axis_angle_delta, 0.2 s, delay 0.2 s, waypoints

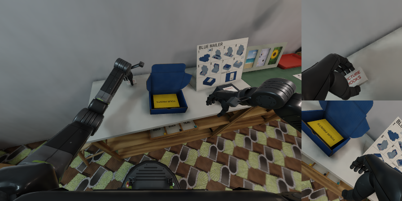R 383 -320 939, -7 -2 -100, 96 26 -7, 60, tips 15 9 125, 21 84 125, 4 84 125, -13 85 121, -28 87 109. L 671 140 872, 4 -10 -99, -95 -30 -1, 40, tips 16 -18 125, 21 -73 125, 4 -73 125, -12 -73 122, -27 -69 109. Base. Head 0 48. Camera 99 -2 1358, 63 0 -78, 0 -100 0

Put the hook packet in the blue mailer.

right position: -0.1 0.0 0.1; rotation: -0.71 -0.71 -0.02 0.1; gripper: 5.9; thumb: 0.0 0.0 0.0; index: 0.0 0.0 0.0; middle: 0.0 0.0 0.0; ring: 0.0 0.0 0.0; little: 0.0 0.0 0.0
left position: -9.7 0.2 3.0; rotation: 0.91 0.41 0.05 0.1; gripper: 2.6; thumb: 0.0 -1.3 -0.2; index: 0.0 0.8 -0.1; middle: 0.0 0.2 0.0; ring: 0.0 0.2 -0.1; little: 0.0 -0.1 0.0
base: 0.0 0.0 0.0
head: 0.1 0.0
